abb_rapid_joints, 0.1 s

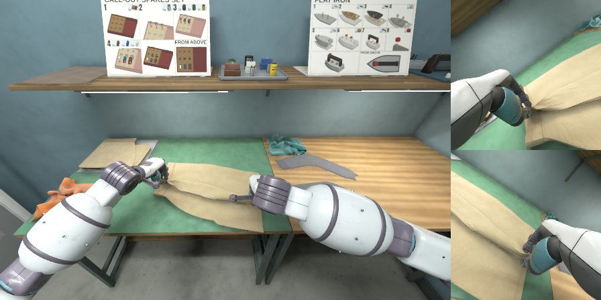R joints 74 45 -66 127 -160 91 -104, 634 -114 841, 8 -2 -100, 99 -12 8, 0, tips 22 51 151, 31 70 154, 6 69 153. L joints 45 42 -21 113 25 -62 29, 755 282 834, 26 -3 -97, -96 9 -26, 0, tips 23 -48 152, 30 -68 154, 6 -65 153. Torso joints 434. Base. Head 0 37. Camera 224 0 1402, 80 0 -60, 0 -100 0
T_ROB_R: MoveAbsJ [73.6,45.2,-66.2,127.5,-160.3,91.2,-104.0], vmax, fine, tool0;
T_ROB_R: g_MoveTo 0.0;
T_ROB_R: Set_thumb [22.5,51.4,151.3];
T_ROB_R: Set_index [30.6,70.5,154.2];
T_ROB_R: Set_middle [6.1,69.3,153.3];
T_ROB_L: MoveAbsJ [45.0,42.4,-21.0,112.8,24.6,-61.8,29.4], vmax, fine, tool0;
T_ROB_L: g_MoveTo 0.0;
T_ROB_L: Set_thumb [22.8,-48.5,151.7];
T_ROB_L: Set_index [30.1,-68.0,154.2];
T_ROB_L: Set_middle [5.5,-65.4,152.6];
Set_torso [434.3];
Set_base [0.0,0.0,0.0];
Set_head [0.0,37.1];

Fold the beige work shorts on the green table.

T_ROB_R: MoveAbsJ [73.5,45.3,-66.3,127.6,-160.4,91.3,-103.9], vmax, fine, tool0;
T_ROB_R: Set_thumb [24.4,68.5,144.3];
T_ROB_R: Set_index [29.5,55.6,148.3];
T_ROB_R: Set_middle [6.4,65.0,151.3];
T_ROB_L: MoveAbsJ [44.9,42.5,-21.1,113.1,24.5,-62.2,29.4], vmax, fine, tool0;
T_ROB_L: Set_thumb [23.9,-69.7,143.4];
T_ROB_L: Set_index [29.1,-50.8,146.9];
T_ROB_L: Set_middle [6.0,-60.2,150.0];
